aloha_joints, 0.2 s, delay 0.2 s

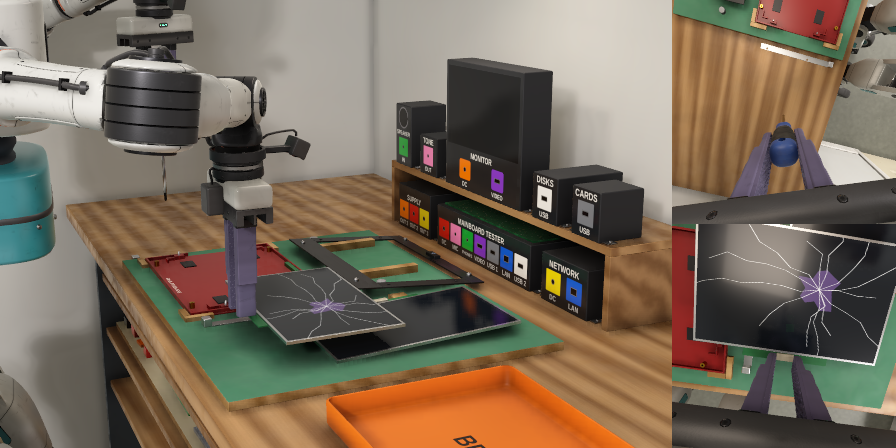R joints 90 59 -99 126 -94 83 62, 356 -228 58, -1 1 -100, 9 -100 -1, 23. L joints 102 79 -77 121 -75 109 -17, 340 356 224, 0 0 -100, -88 -47 0, 31. Torso joints 333. Base. Camera 112 -1463 489, 28 93 -25, 96 -29 -2
[1.775, 1.375, -1.350, 2.107, -1.307, 1.909, -0.294, 0.24, 1.574, 1.030, -1.724, 2.203, -1.648, 1.447, 1.084, 0.18, 0.333, 0.000, 0.000, 0.000]

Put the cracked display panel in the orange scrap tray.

[1.776, 1.375, -1.350, 2.107, -1.307, 1.910, -0.293, 0.00, 1.566, 1.274, -1.701, 2.089, -1.639, 1.457, 0.727, 0.00, 0.333, 0.000, 0.000, 0.000]
